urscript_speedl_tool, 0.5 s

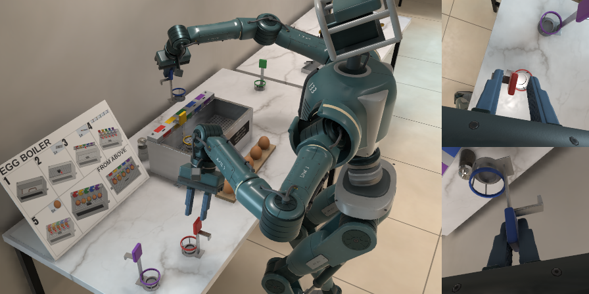R -191 744 1477, -26 84 48, -88 -1 -47, 9. L -70 841 868, -16 92 -35, -90 0 43, 32. Base. Camera 1005, 0 59 81, 100 1 0

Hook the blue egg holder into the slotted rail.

speedl(in_tool([0.100, -0.123, -0.098, 0.69, 0.00, 1.05]), a=5) # right
rq_move(254) # right
speedl(in_tool([0.000, 0.000, 0.000, 0.00, 0.00, 0.00]), a=5) # left
rq_move(180) # left
set_base([0.000, 0.000, 0.000])
